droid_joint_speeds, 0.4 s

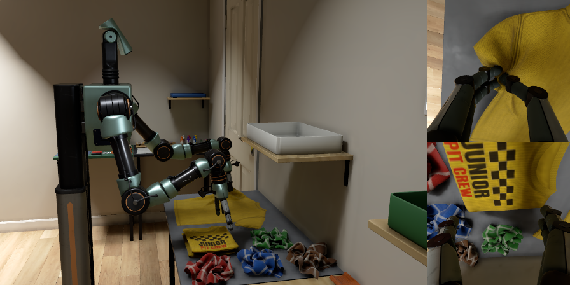R joints 6 9 114 10 -110 -87, 465 -268 875, 17 1 -99, -1 100 1, 126, tips 0 -75 146, 12 74 147, -12 74 147. L joints 33 5 66 6 -95 101, 607 275 824, 8 -3 -100, 22 -97 4, 0, tips 0 9 145, 12 -3 146, -12 -3 146. Torso joints 739. Base. Camera 141 -1585 1413, 20 96 -18, 98 -21 1

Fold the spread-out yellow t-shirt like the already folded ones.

[0.00, 0.00, 0.00, 0.00, 0.00, 0.00, 0.00, 0.000, 0.000, 0.000, 0.000, 0.000, 0.000, 0.000, 0.000, 0.000, -0.01, -0.19, 0.16, -0.25, -0.10, -0.15, 1.00, 0.000, 0.000, 0.000, 0.000, 0.000, 0.000, 0.000, 0.000, 0.000, 0.000, 0.000, 0.000, 0.000]
